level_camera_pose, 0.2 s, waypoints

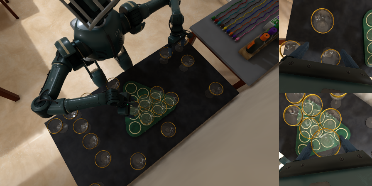R -32 872 213, 41 91 -3, -7 0 -100, 87. L 251 883 616, 19 95 -23, -74 -1 -67, 104. Base. Camera 1044, 1 94 33, 100 -1 0
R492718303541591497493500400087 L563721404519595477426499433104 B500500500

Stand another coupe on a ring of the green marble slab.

R492718303541591497493500400082 L569721417525594477434499425104
